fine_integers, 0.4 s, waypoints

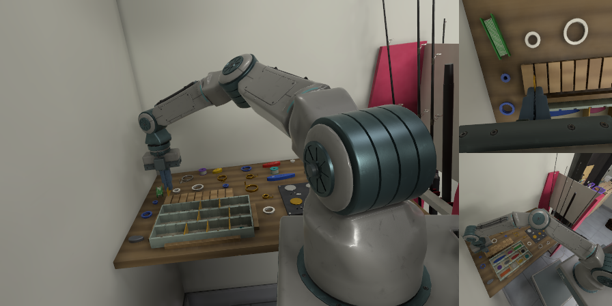R 546 -464 67, -1 0 -100, -98 -19 1, 1. Base. Camera 141 342 485, 21 -91 -35, -98 -18 -12
54631,-46412,6695,24164,-20006,-49,77,0,0,0

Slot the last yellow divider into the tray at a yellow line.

49709,-37833,7699,24177,-19996,-63,0,-10,0,5
